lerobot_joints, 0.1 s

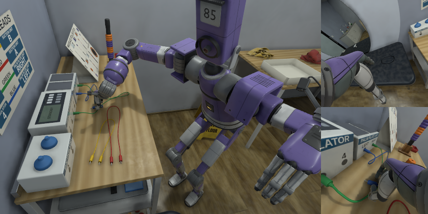R joints 113 74 -102 108 -132 94 -27, 461 -465 793, 26 -7 -96, -28 -96 0, 13, tips 17 27 107, 17 67 108, 6 43 74, -10 41 66. L joints 35 94 50 113 99 -103 26, 372 389 1165, 0 0 -100, -100 0 0, 96, tips 15 12 123, 21 -106 124, 4 -106 125, -13 -107 122. Torso joints 340. Base. Camera 728 386 1517, -52 -57 -64, -78 62 8
{"right_j1.pos": 112.7, "right_j2.pos": 73.7, "right_j3.pos": -102.4, "right_j4.pos": 108.4, "right_j5.pos": -132.3, "right_j6.pos": 94.1, "right_j7.pos": -27.5, "right_grip.pos": 14, "right_thumb_x.pos": 17.1, "right_thumb_y.pos": 27.0, "right_thumb_z.pos": 106.9, "right_index_x.pos": 17.2, "right_index_y.pos": 67.0, "right_index_z.pos": 108.0, "right_middle_x.pos": 6.4, "right_middle_y.pos": 43.5, "right_middle_z.pos": 73.8, "right_ring_x.pos": -9.9, "right_ring_y.pos": 40.6, "right_ring_z.pos": 66.5, "left_j1.pos": 35.0, "left_j2.pos": 93.6, "left_j3.pos": 49.6, "left_j4.pos": 112.9, "left_j5.pos": 98.8, "left_j6.pos": -102.8, "left_j7.pos": 26.3, "left_grip.pos": 100, "left_thumb_x.pos": 15.0, "left_thumb_y.pos": 12.0, "left_thumb_z.pos": 123.1, "left_index_x.pos": 21.1, "left_index_y.pos": -105.7, "left_index_z.pos": 124.2, "left_middle_x.pos": 4.0, "left_middle_y.pos": -106.2, "left_middle_z.pos": 125.3, "left_ring_x.pos": -12.6, "left_ring_y.pos": -106.9, "left_ring_z.pos": 121.5, "t1.pos": 340.4, "forward.pos": 0.0, "left.pos": 0.0, "turn_left.pos": 0.0}

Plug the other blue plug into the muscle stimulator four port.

{"right_j1.pos": 111.3, "right_j2.pos": 72.9, "right_j3.pos": -102.8, "right_j4.pos": 107.1, "right_j5.pos": -133.1, "right_j6.pos": 92.6, "right_j7.pos": -26.6, "right_grip.pos": 14, "right_thumb_x.pos": 17.1, "right_thumb_y.pos": 27.2, "right_thumb_z.pos": 106.9, "right_index_x.pos": 17.1, "right_index_y.pos": 66.8, "right_index_z.pos": 108.0, "right_middle_x.pos": 6.4, "right_middle_y.pos": 43.9, "right_middle_z.pos": 73.8, "right_ring_x.pos": -9.9, "right_ring_y.pos": 40.6, "right_ring_z.pos": 66.6, "left_j1.pos": 35.1, "left_j2.pos": 93.6, "left_j3.pos": 49.6, "left_j4.pos": 112.9, "left_j5.pos": 98.8, "left_j6.pos": -102.8, "left_j7.pos": 26.3, "left_grip.pos": 100, "left_thumb_x.pos": 15.0, "left_thumb_y.pos": 12.0, "left_thumb_z.pos": 123.1, "left_index_x.pos": 21.1, "left_index_y.pos": -105.7, "left_index_z.pos": 124.2, "left_middle_x.pos": 4.0, "left_middle_y.pos": -106.2, "left_middle_z.pos": 125.3, "left_ring_x.pos": -12.6, "left_ring_y.pos": -106.9, "left_ring_z.pos": 121.5, "t1.pos": 340.4, "forward.pos": 0.0, "left.pos": 0.0, "turn_left.pos": 0.0}
